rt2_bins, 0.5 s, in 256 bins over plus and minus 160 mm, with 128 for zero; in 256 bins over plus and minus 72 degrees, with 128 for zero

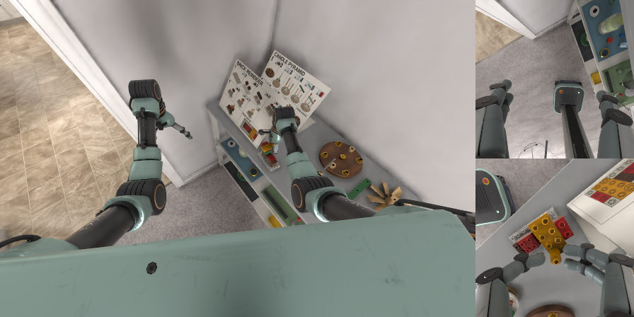R 584 -234 96, 9 -3 -100, 99 -11 10, 24, tips 0 -22 129, 12 19 130, -12 20 131. L 578 227 232, 0 0 -100, 0 -100 0, 126, tips 0 75 145, 12 -74 147, -12 -74 147. Base. Camera 119 -7 817, 49 -5 -87, -10 -99 0

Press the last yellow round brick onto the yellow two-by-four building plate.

0 128 128 147 128 128 128 206 128 128 128 128 128 128 128 128 128 128 128 128 128 128 128 0 128 128 128 128 128 128 128 128 128 128 128 128
